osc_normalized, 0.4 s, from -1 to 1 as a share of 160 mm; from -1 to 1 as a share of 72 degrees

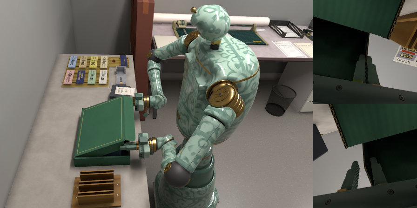R 431 -175 931, 100 -3 -4, 3 100 4, 26. L 429 156 938, 100 1 -5, -1 100 -5, 2. Base. Camera 436 915 1823, -14 -76 -63, -99 11 9

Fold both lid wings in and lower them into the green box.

[0.008, 0.004, -0.003, 0.000, 0.000, 0.000, 0.53, 0.000, 0.000, 0.000, 0.000, 0.000, 0.000, 1.00, 0.000, 0.000, 0.000]
